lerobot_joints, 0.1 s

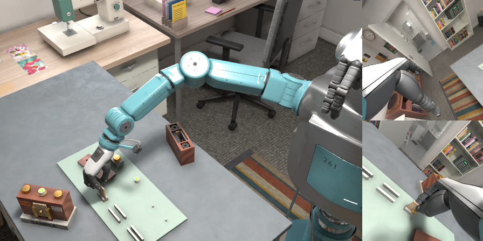R joints -54 119 38 61 117 -32 -2, 617 -563 72, 2 0 -100, 99 -14 2, 0, tips 15 39 124, 24 53 126, 6 53 125. L joints 164 -18 -53 11 63 -114 29, 437 7 614, 11 0 -99, -99 0 -11, 96, tips 15 12 123, 21 -106 124, 4 -106 125. Torso joints 225. Base. Camera 1042 165 1048, -56 -50 -66, -67 75 -1
{"right_j1.pos": -54.3, "right_j2.pos": 119.3, "right_j3.pos": 38.4, "right_j4.pos": 61.5, "right_j5.pos": 117.1, "right_j6.pos": -32.3, "right_j7.pos": -1.6, "right_grip.pos": 0, "right_thumb_x.pos": 14.9, "right_thumb_y.pos": 38.9, "right_thumb_z.pos": 124.3, "right_index_x.pos": 24.3, "right_index_y.pos": 52.8, "right_index_z.pos": 125.9, "right_middle_x.pos": 5.9, "right_middle_y.pos": 52.8, "right_middle_z.pos": 125.3, "left_j1.pos": 164.1, "left_j2.pos": -17.7, "left_j3.pos": -53.2, "left_j4.pos": 11.3, "left_j5.pos": 63.1, "left_j6.pos": -113.6, "left_j7.pos": 29.1, "left_grip.pos": 100, "left_thumb_x.pos": 15.2, "left_thumb_y.pos": 12.0, "left_thumb_z.pos": 123.1, "left_index_x.pos": 21.2, "left_index_y.pos": -105.7, "left_index_z.pos": 124.2, "left_middle_x.pos": 4.1, "left_middle_y.pos": -106.2, "left_middle_z.pos": 125.3, "t1.pos": 224.7, "forward.pos": 0.0, "left.pos": 0.0, "turn_left.pos": 0.0}

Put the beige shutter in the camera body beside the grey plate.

{"right_j1.pos": -52.7, "right_j2.pos": 119.2, "right_j3.pos": 38.1, "right_j4.pos": 61.8, "right_j5.pos": 116.7, "right_j6.pos": -33.5, "right_j7.pos": -1.3, "right_grip.pos": 0, "right_thumb_x.pos": 16.9, "right_thumb_y.pos": 56.7, "right_thumb_z.pos": 117.6, "right_index_x.pos": 22.0, "right_index_y.pos": 43.9, "right_index_z.pos": 122.9, "right_middle_x.pos": 5.4, "right_middle_y.pos": 44.7, "right_middle_z.pos": 121.2, "left_j1.pos": 164.1, "left_j2.pos": -17.7, "left_j3.pos": -53.2, "left_j4.pos": 11.1, "left_j5.pos": 63.1, "left_j6.pos": -113.6, "left_j7.pos": 29.0, "left_grip.pos": 100, "left_thumb_x.pos": 15.2, "left_thumb_y.pos": 12.0, "left_thumb_z.pos": 123.1, "left_index_x.pos": 21.2, "left_index_y.pos": -105.7, "left_index_z.pos": 124.2, "left_middle_x.pos": 4.1, "left_middle_y.pos": -106.2, "left_middle_z.pos": 125.3, "t1.pos": 224.7, "forward.pos": 0.0, "left.pos": 0.1, "turn_left.pos": 0.0}
